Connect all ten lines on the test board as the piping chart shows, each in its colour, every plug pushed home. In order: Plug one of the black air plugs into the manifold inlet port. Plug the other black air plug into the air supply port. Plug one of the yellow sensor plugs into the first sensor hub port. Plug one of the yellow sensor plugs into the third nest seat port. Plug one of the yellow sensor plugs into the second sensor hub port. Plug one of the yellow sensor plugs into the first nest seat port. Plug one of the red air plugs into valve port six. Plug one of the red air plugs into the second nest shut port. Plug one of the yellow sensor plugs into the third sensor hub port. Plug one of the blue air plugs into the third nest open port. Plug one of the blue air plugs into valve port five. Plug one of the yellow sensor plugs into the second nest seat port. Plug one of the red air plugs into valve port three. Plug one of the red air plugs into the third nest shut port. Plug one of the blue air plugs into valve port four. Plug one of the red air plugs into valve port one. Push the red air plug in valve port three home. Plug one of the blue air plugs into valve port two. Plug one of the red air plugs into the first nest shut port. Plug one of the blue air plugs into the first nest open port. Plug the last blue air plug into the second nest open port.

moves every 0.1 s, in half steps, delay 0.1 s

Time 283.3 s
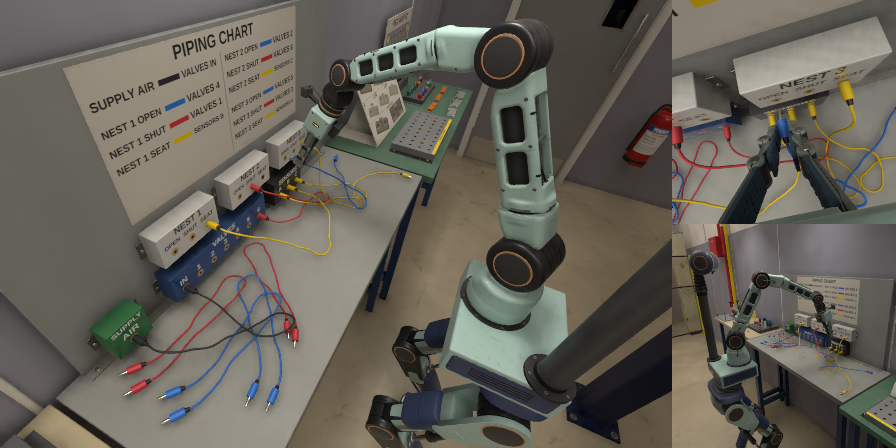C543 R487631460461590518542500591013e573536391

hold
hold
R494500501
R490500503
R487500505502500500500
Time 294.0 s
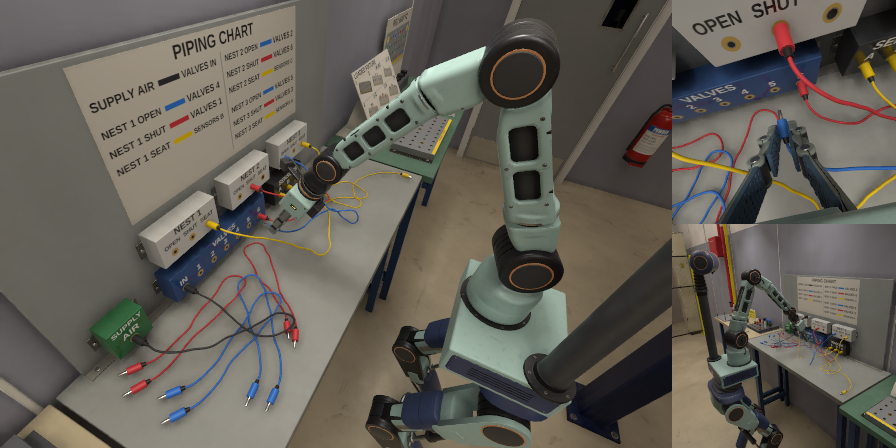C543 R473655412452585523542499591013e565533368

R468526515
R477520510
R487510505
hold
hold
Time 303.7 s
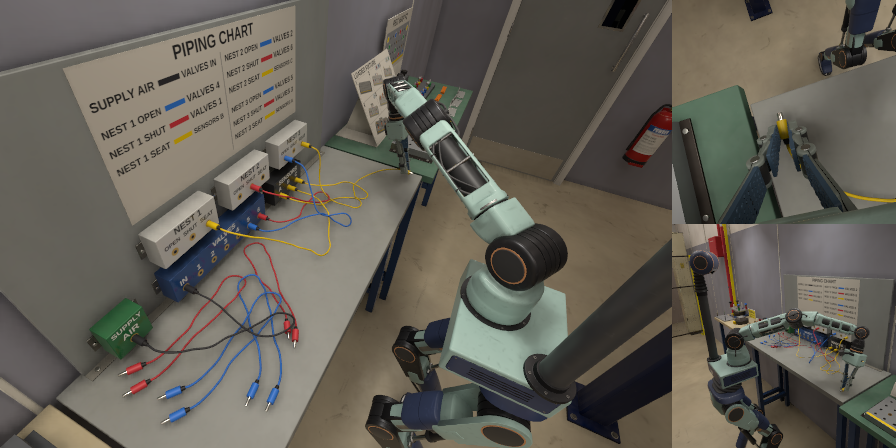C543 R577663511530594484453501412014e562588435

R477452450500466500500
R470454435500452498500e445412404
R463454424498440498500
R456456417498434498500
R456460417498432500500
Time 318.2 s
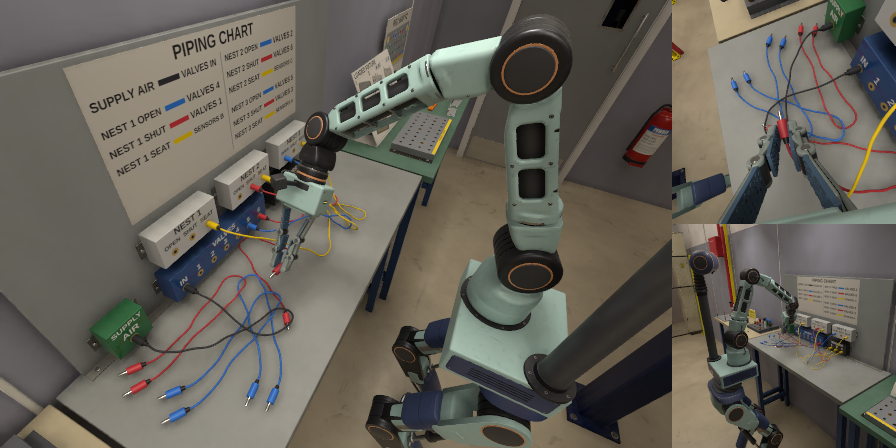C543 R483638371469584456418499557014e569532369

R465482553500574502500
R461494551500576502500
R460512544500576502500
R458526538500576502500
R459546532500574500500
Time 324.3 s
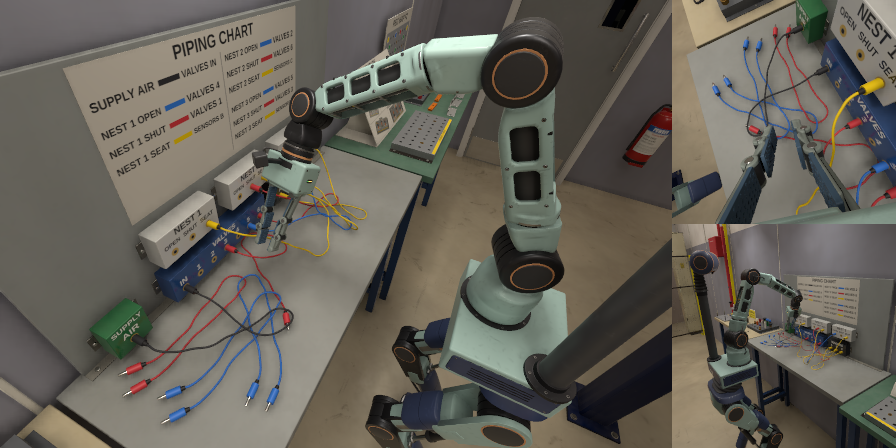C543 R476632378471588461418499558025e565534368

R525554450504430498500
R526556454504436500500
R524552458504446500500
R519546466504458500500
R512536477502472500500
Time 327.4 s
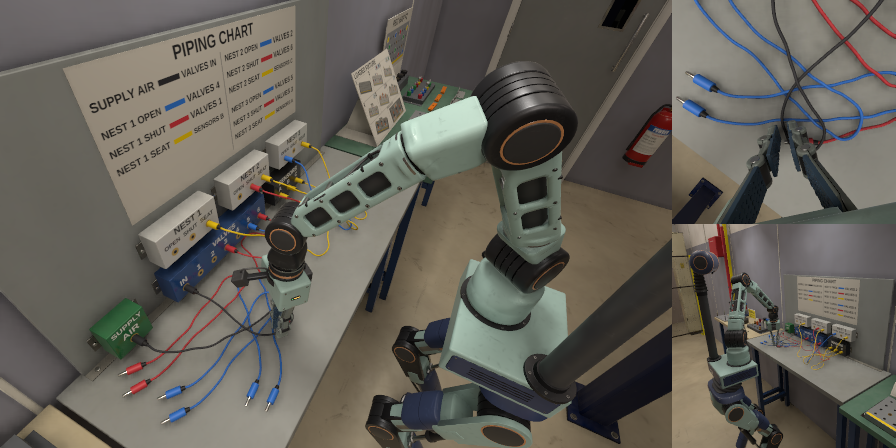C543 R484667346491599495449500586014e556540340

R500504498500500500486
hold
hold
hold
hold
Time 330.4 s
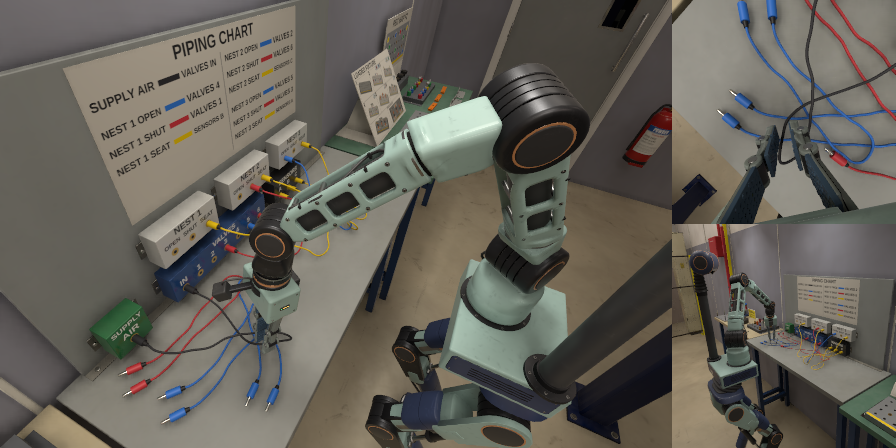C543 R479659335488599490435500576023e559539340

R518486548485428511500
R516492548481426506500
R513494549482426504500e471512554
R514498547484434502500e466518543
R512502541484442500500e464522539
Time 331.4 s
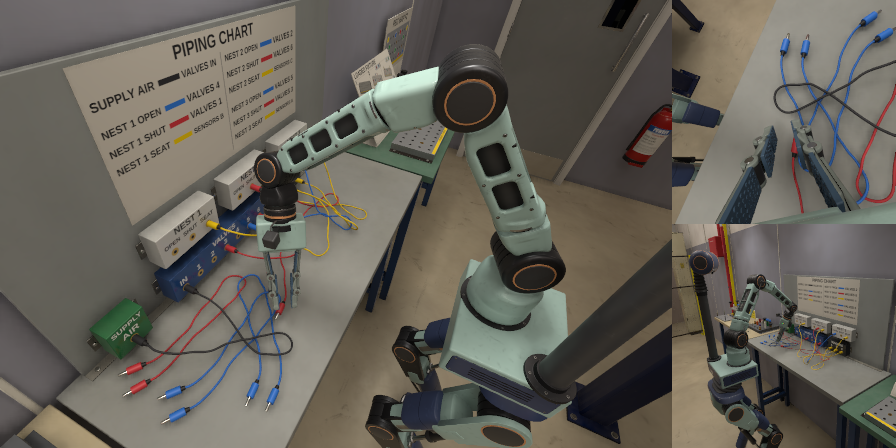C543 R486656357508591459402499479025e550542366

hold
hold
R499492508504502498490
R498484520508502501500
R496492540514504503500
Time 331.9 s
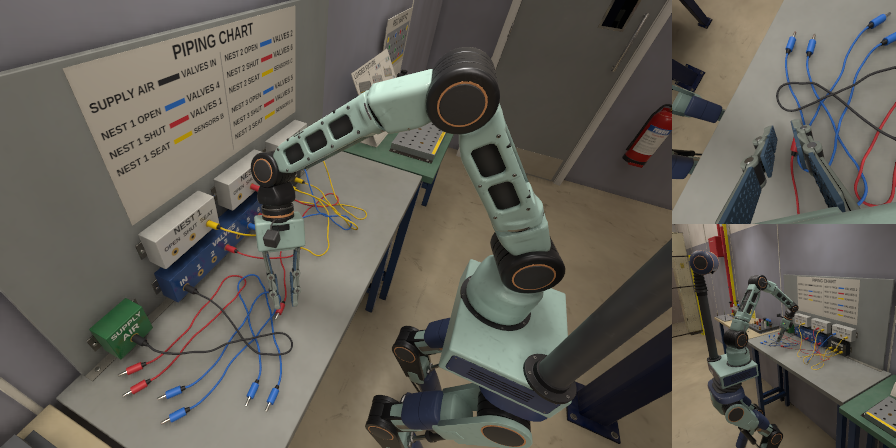C543 R486656358510591460403500475024e549543366

R495506558522506504500
R494522562526506504500
R495534556526506506500
R498542542520506504500
R497544528512504503500
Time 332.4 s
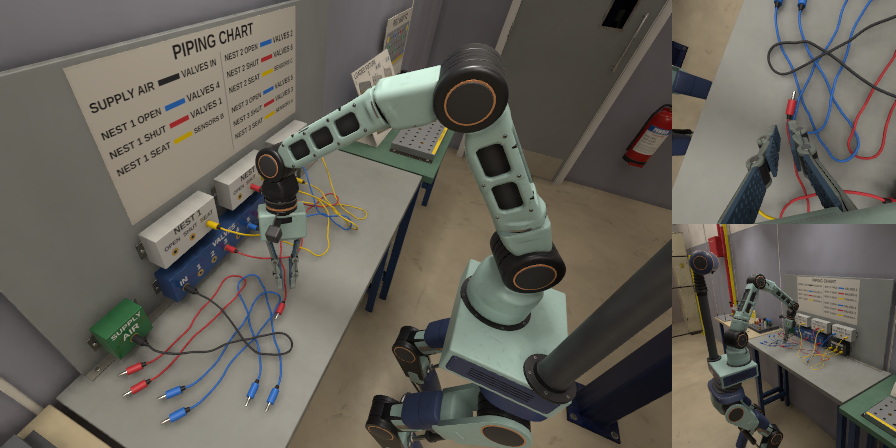C543 R485658371505597475402500479015e550542365

R499540514508500503500
R500534504
R500528500e484510495
R500520500
hold
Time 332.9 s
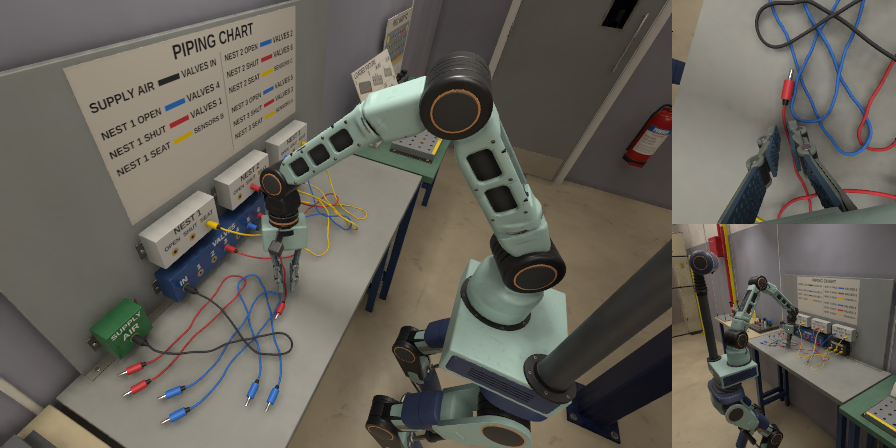C543 R484669376503599483402500481015e546545364

hold
hold
R500504500500502500493
R500504500500502500493
R500504500498500498493
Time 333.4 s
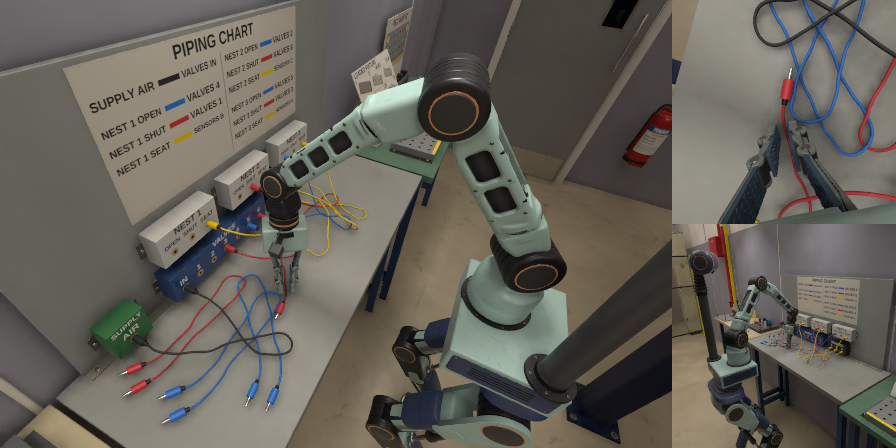C543 R484670376502599484402499481014e546545364

R500502498498500500494
R500502498500500500500
hold
hold
hold
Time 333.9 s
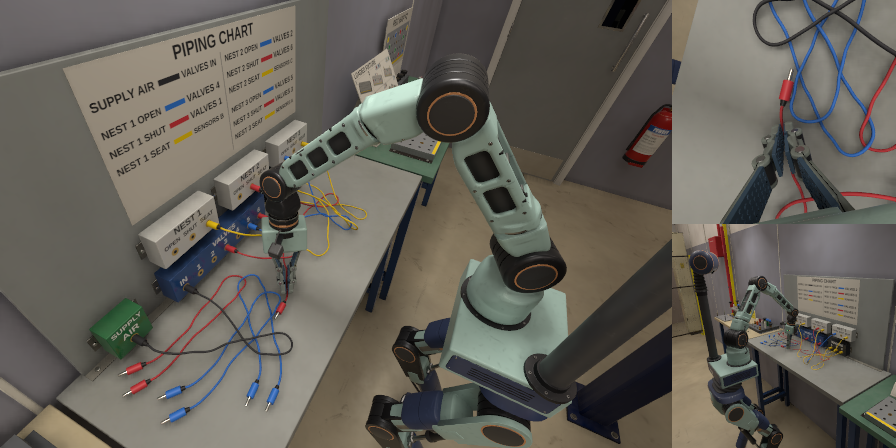C543 R484670376503599484402500482003e546545364

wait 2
R510494499
R520488498
R534488501
R544492502
R540498500
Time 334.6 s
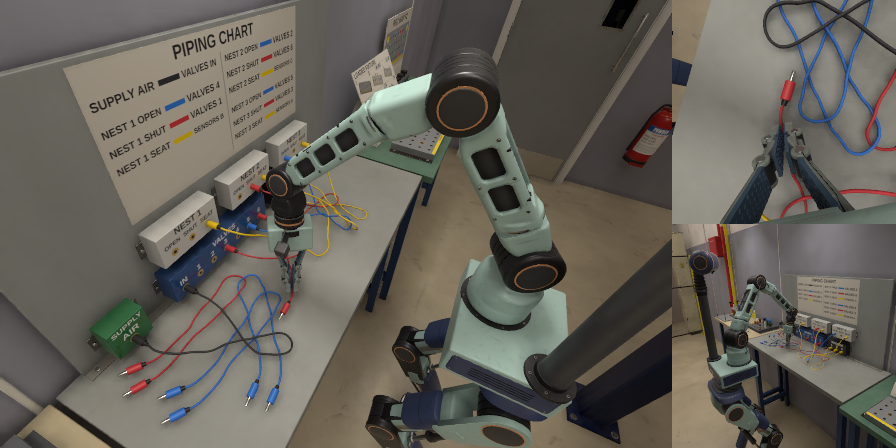C543 R487669376503599484402500482003e549542364

R530504499
R520508500
R512508501
hold
R500502500500500500515
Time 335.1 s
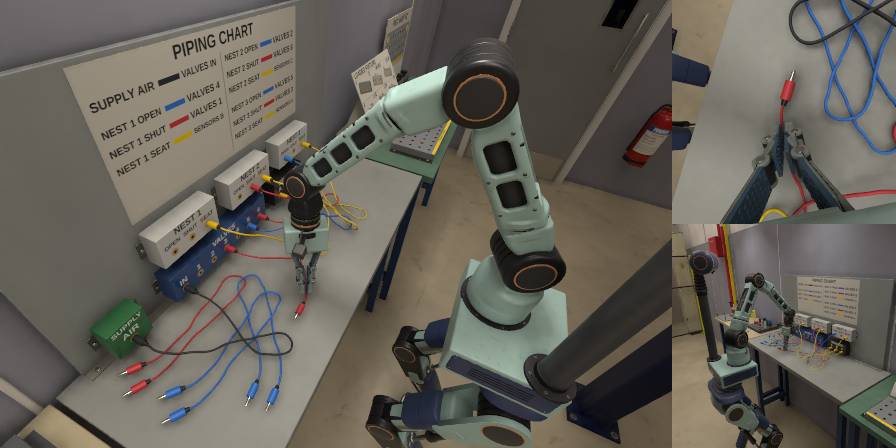C543 R496669376503599484402500482003e553540364

hold
hold
hold
R500498500
R500484500
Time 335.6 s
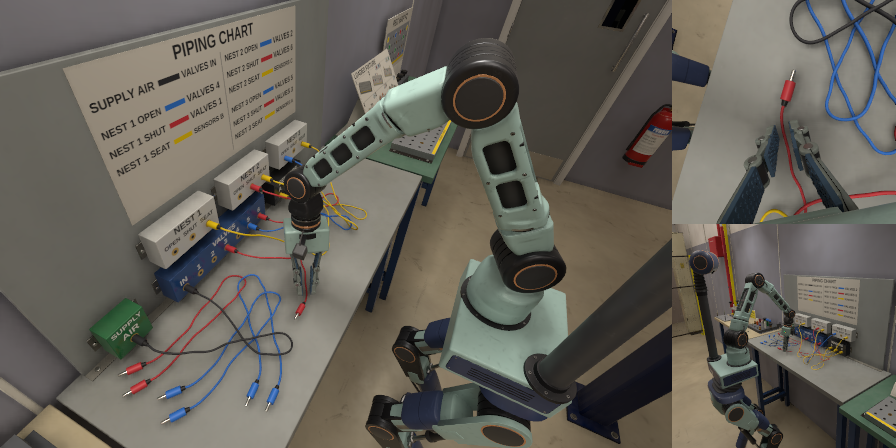C543 R496670376503599483402500482019e553540364

R500468498
R500456496496506500500
R497450490492514499506
R496452478484528499500
R495460463476540498500
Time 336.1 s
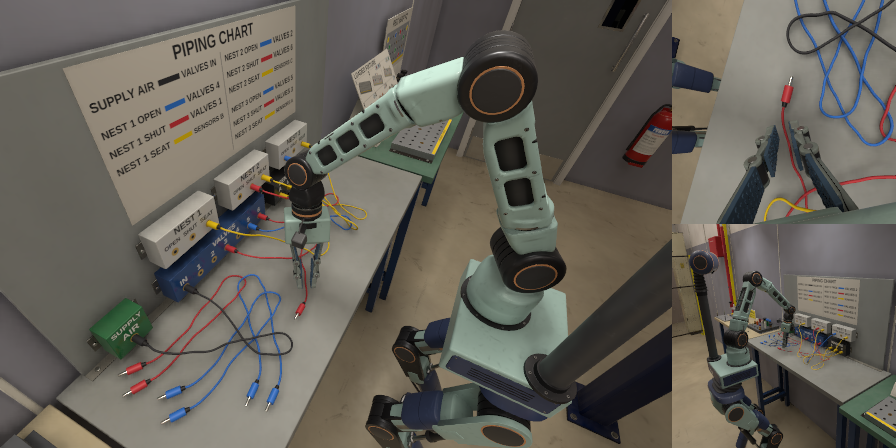C543 R496661375502598481401499487021e558536364

R498474462474540500500
R497488466478536502500
R497498472484528502500e510496499
R500506478488520501500
R501512486492512501500
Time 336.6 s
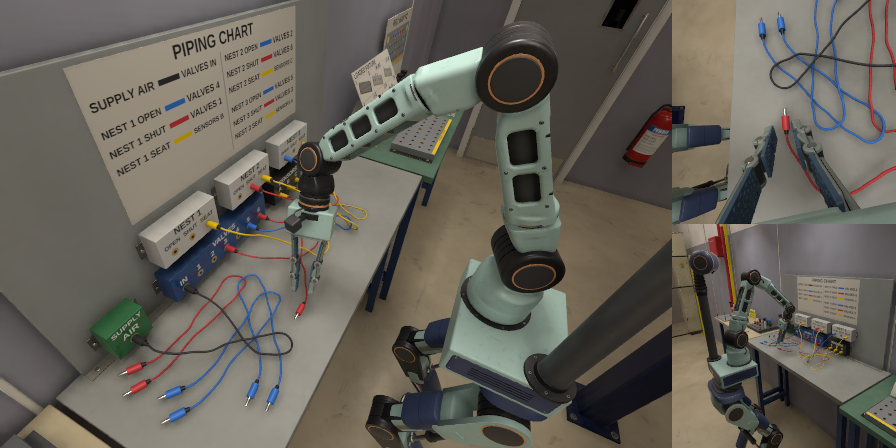C543 R495654366492592462402499520025e563534365

R500514496
hold
R500504498500500500500
hold
R500500500
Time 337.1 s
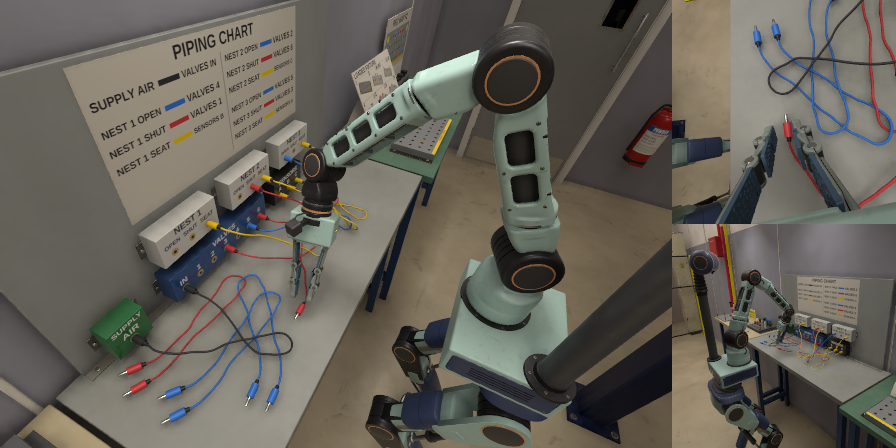C543 R495657364489591460403500526025e563534366

hold
hold
hold
R500500502
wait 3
R500518500500508500500
R500536500500516500500
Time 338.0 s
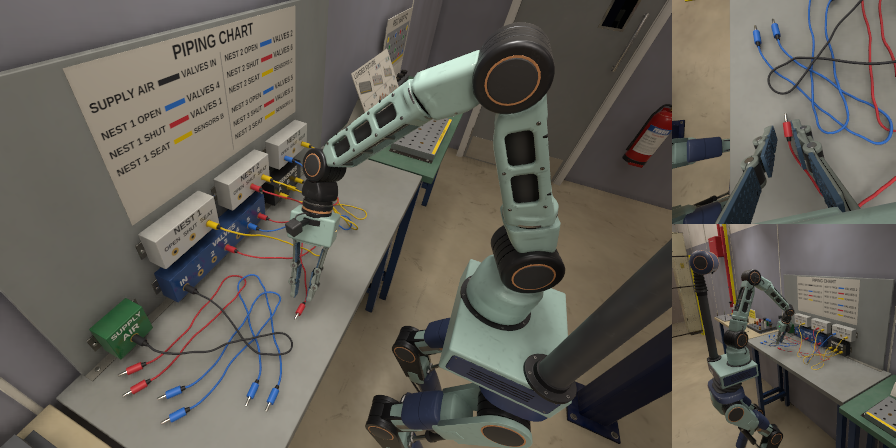C543 R495657364489591460403500526025e563534366

R498540500500514500500
R500540500500510500500
R500532500
R500524500
R500516500
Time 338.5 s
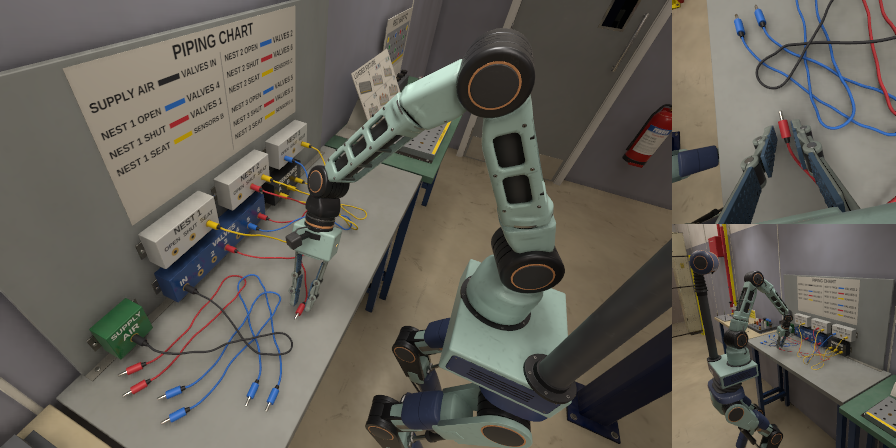C543 R495667364485591461407500536025e558537367

R500510502
hold
hold
R500500498500500500475
hold
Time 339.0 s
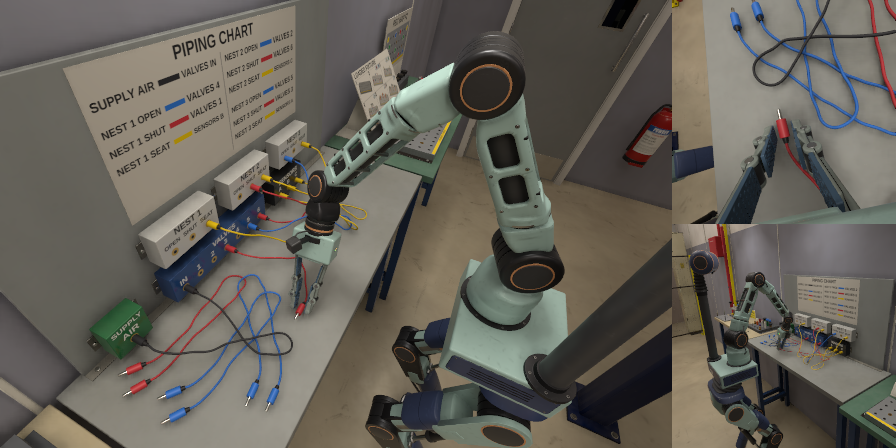C543 R495669364485591461407500536025e556538368

hold
hold
hold
hold
hold
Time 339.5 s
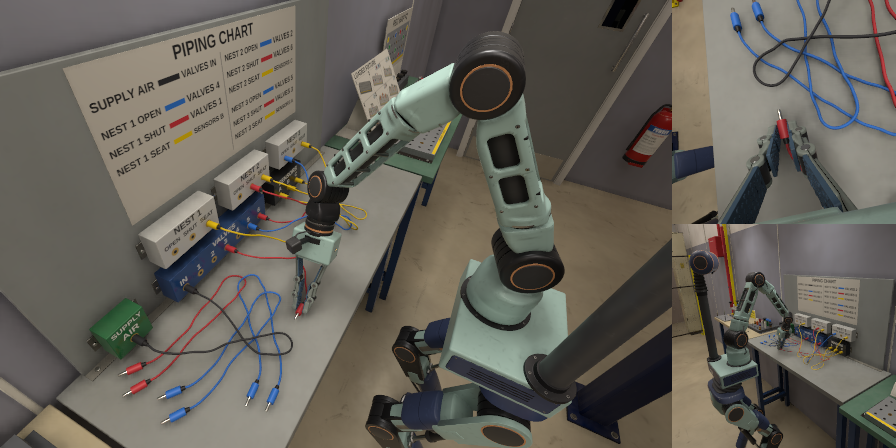C543 R495669364485591461407500536014e556538368

hold
R502484504
R503464506
R505438513
R506420521500502500500
R514424542500512500500
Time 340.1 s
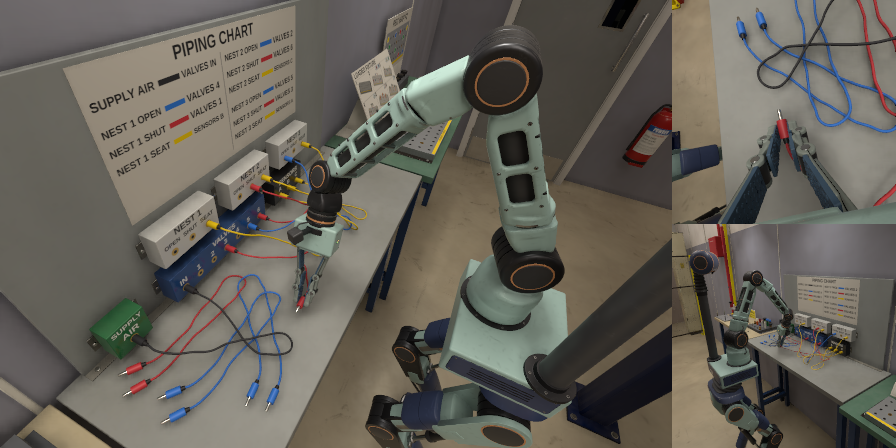C543 R496661366484591461407499536013e562535367

R522436564498524500500
R526442585498536500500
R529446599498546500500
R528452603498552500500
R526456609500556500500
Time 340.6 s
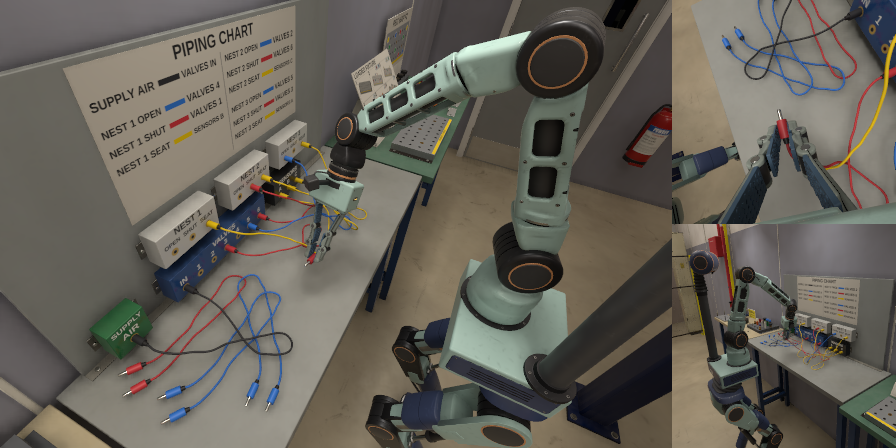C543 R501644382476590465417499555013e579529368

R524460611500556500500
R522462613500558500500
R515466614500560500500
R511468618502560500500
R507474617502560500500
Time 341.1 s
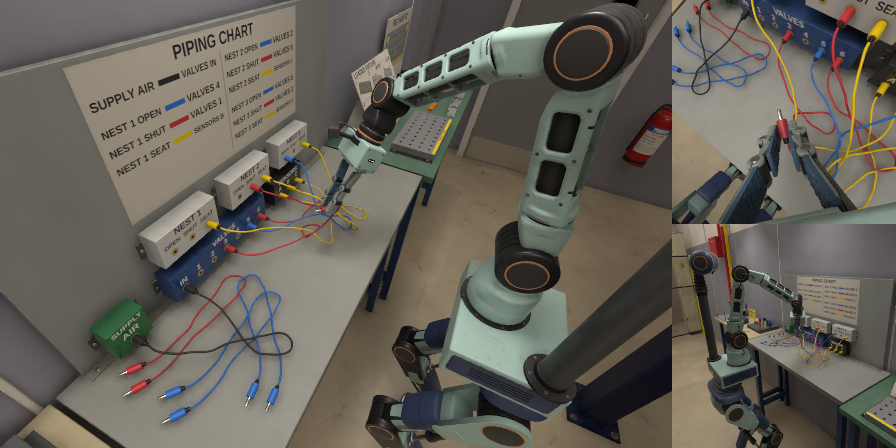C543 R509632416459590483463500593013e588527369

R501478619502560502500
R491484618502556502500e460510514
R481488617502554502500
R468496609502548500500
R463506595502540500500
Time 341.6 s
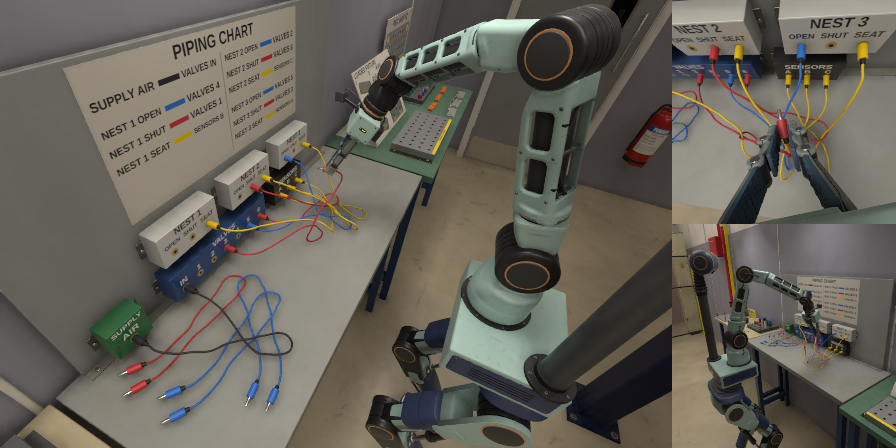C543 R509626445455589505512500599014e580529373

R457512576502530502500
R455514556502520502500
R456516540502512502500
R459516528
R470512517
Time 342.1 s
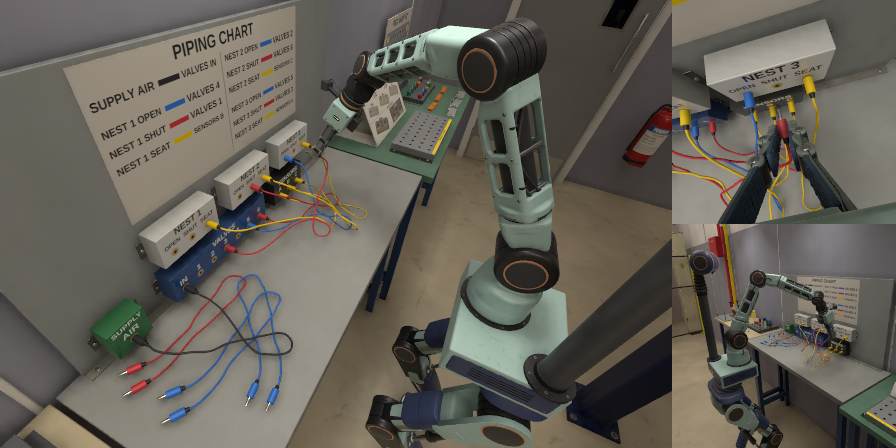C543 R498628467458589518541501591014e563537381

R481508510502500500500
R489504505
hold
hold
hold
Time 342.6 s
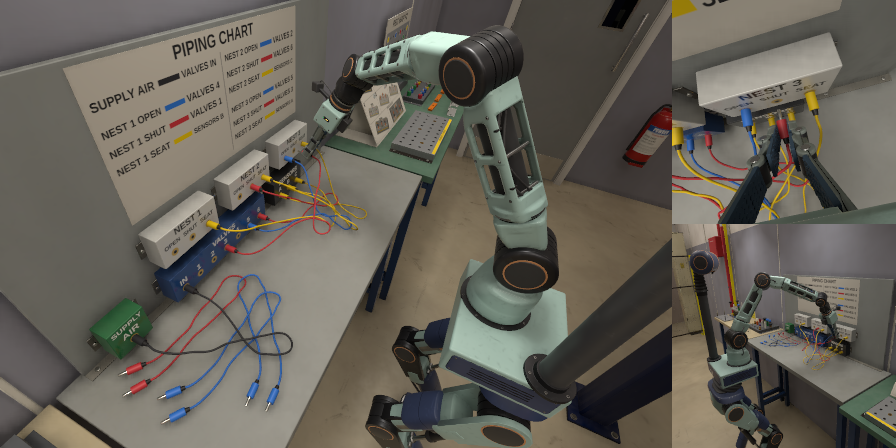C543 R492631471458589520542500591014e559540384

hold
hold
R496502504
R489502507
R487502507
R487500505
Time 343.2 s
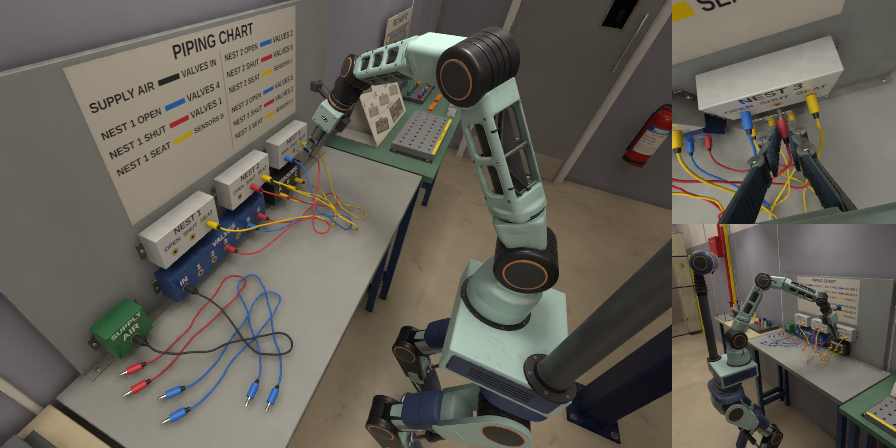C543 R490631472458589519542500591014e558540384

R489500505
R489500505
R489500505
R487500505
R481498508
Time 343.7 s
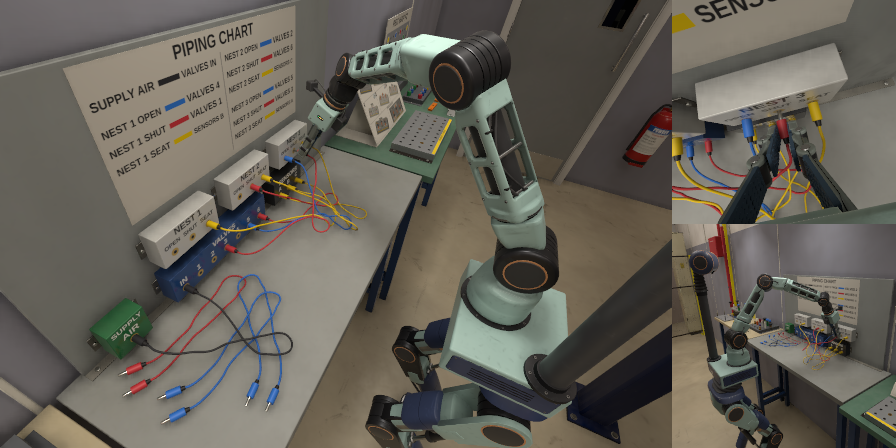C543 R488631473459589519542500591014e556542385

R479498510
R477498510
R475498512
R475498512
R479498508
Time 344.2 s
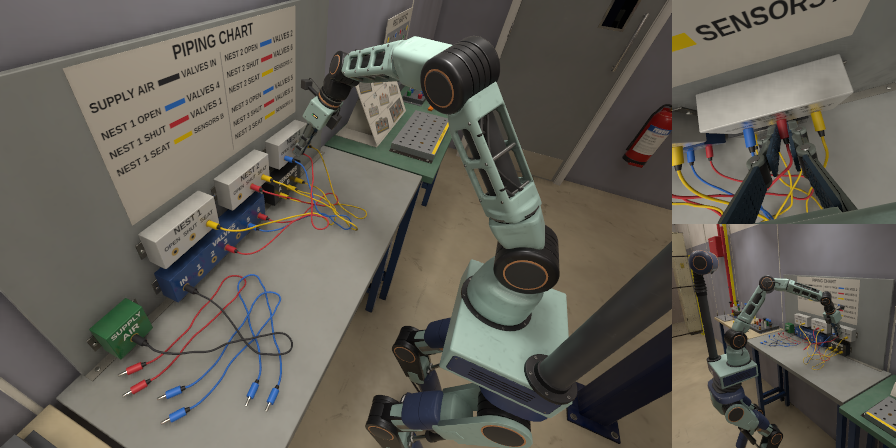C543 R485631474460590518542500591014e553545387

hold
R481498508
R489498505
R498498500e507492489
R504498498
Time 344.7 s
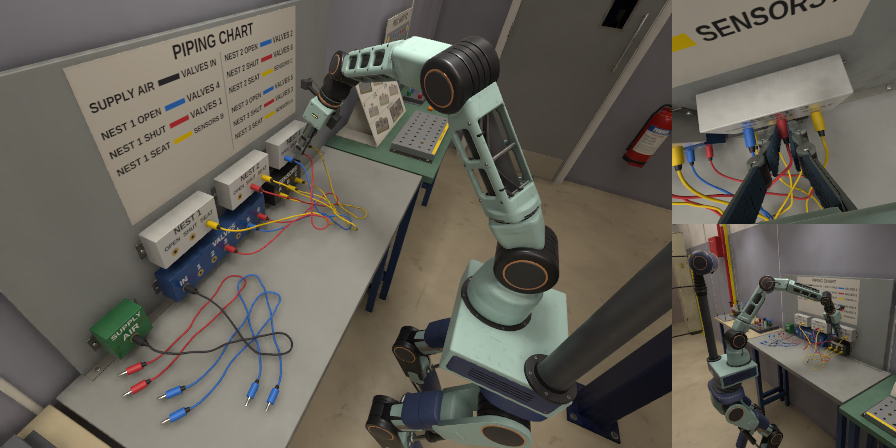C543 R485631474460590519542500591014e553545387

R506498497
R506498497
hold
hold
R506498497500500500511
hold
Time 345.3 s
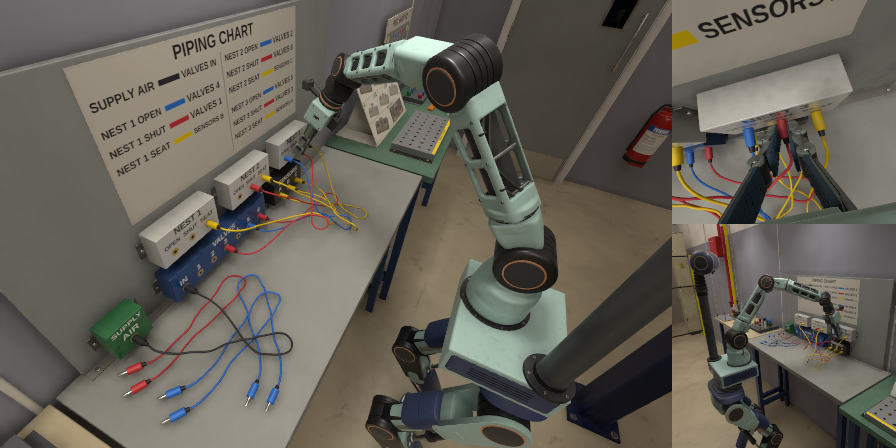C543 R485631474458589520542500591014e554544386

hold
hold
R504492498
R511478495
R526466484
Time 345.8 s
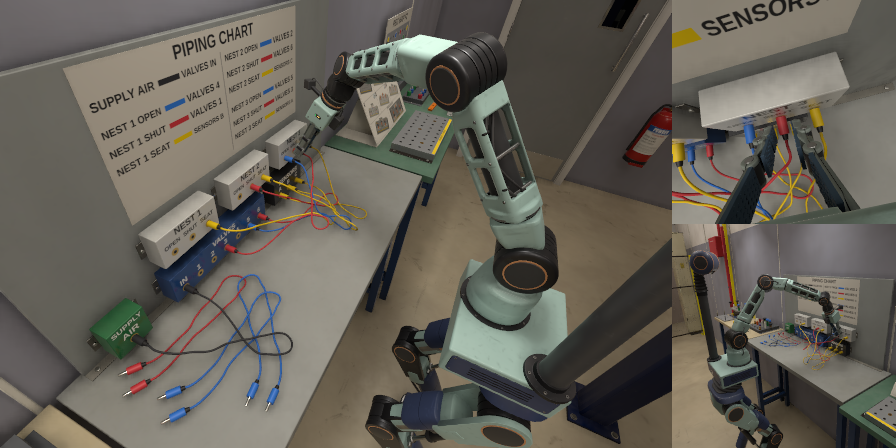C543 R486630473458589520542500591025e555543385

R547460468
R559462445498494500500
R562472421498484498500
R549486402498474498500
R537494387498468498500
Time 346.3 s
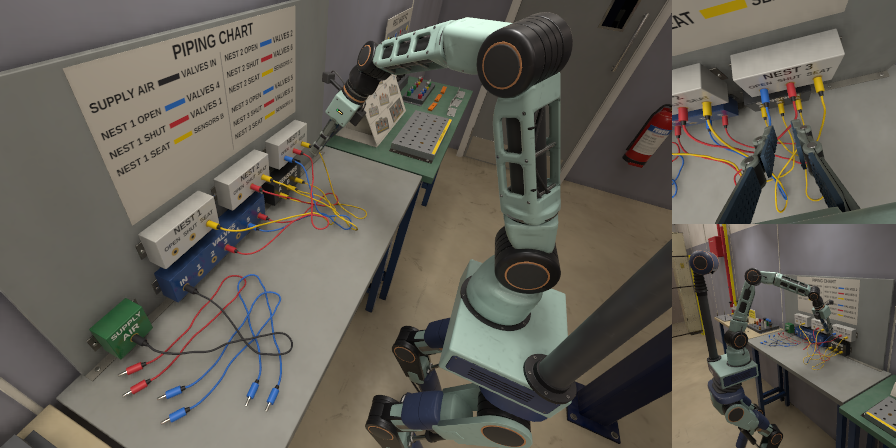C543 R498621462457589518537500593025e570533376

R527502380498464498500
R516508377498462498500
R508512372498458498500
R502514376498458498500
R498518375498456498500
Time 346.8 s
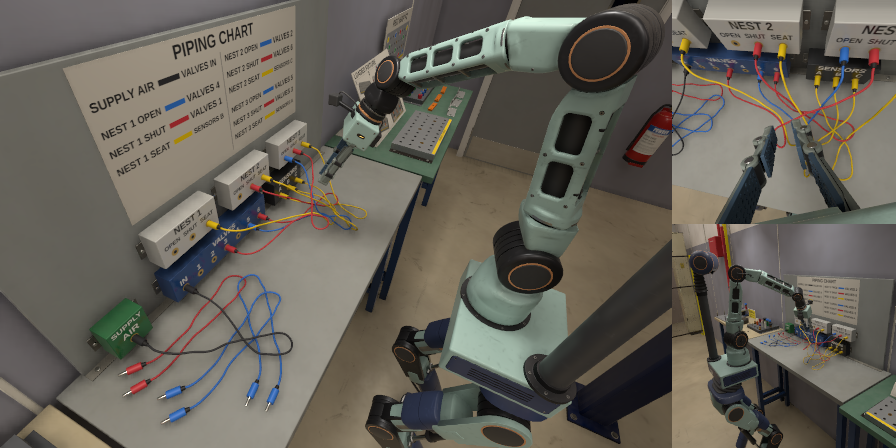C543 R505622429454589503505499600025e591526367

R494520375500456498500
R489522378500456498500
R487524378498454498500
R485526380498454498500
R483526382498456498500
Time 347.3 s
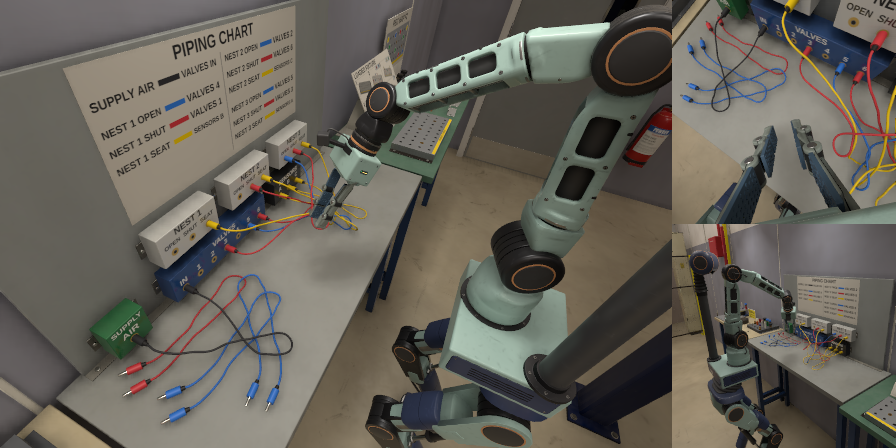C543 R503628395458590485463499593025e598525363

R481528380498454498500
R481530384500456500500
R479530384500458500500
R477532381498458500500
R475536385498458500500
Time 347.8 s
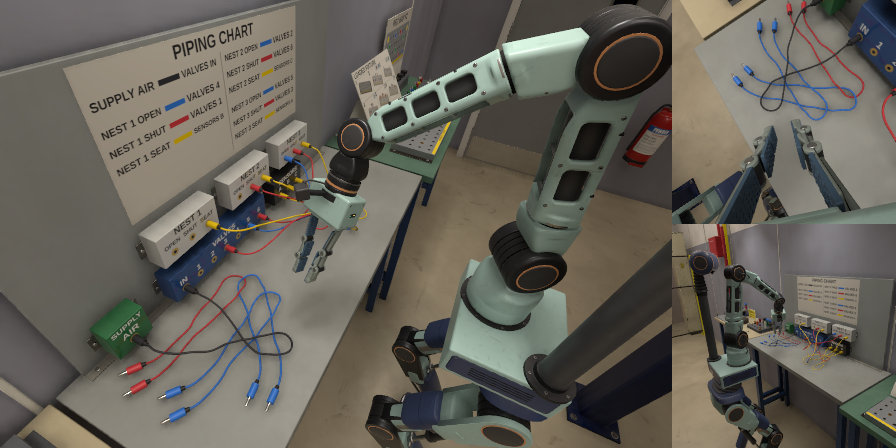C543 R496636358471590469425499567025e590526361

R476538387500460500500e436514474
R476538391500464500500
R476540395500466500500
R476538411500472502500
R479536424498478502500
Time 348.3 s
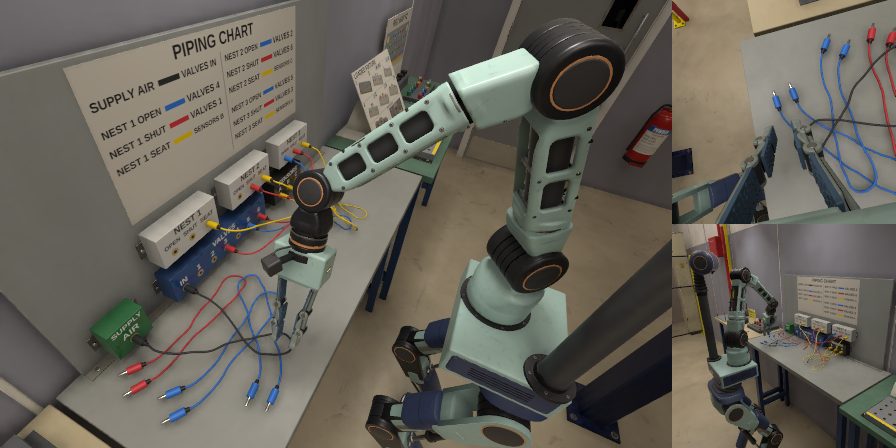C543 R490647328485591461407500536025e572530355

R483532444498486502500
R488530461500492502500
R492524473
R495520487
R498512496
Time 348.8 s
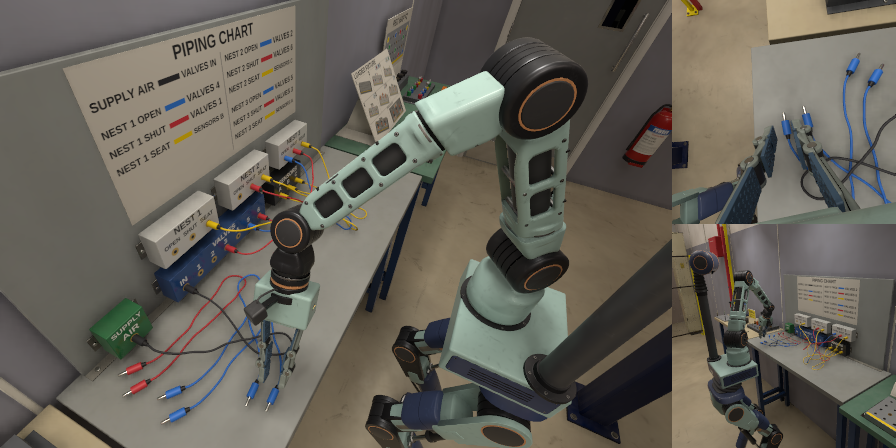C543 R486656316488591460404499527025e562535350

hold
hold
hold
R500520500500504500500
R500538498500508498500
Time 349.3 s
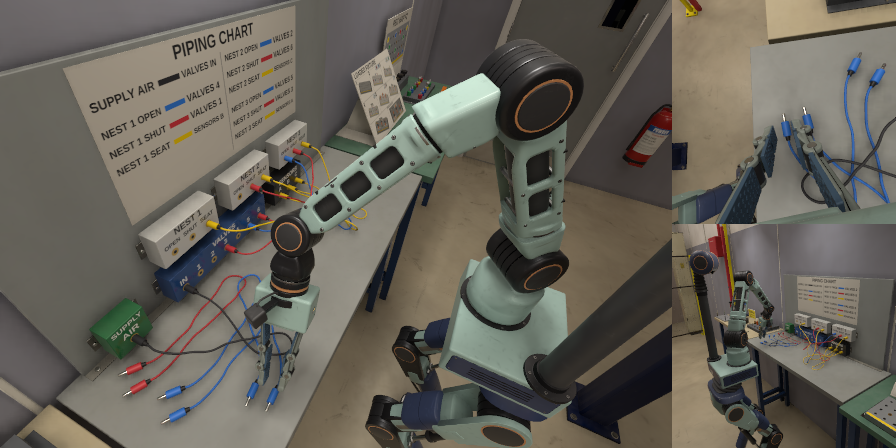C543 R486657316488591459404499527025e561536350

R500544498498506498500
R500538500500504500500
R500532500e485510493
R500526498e487510493
R500516500e490506499
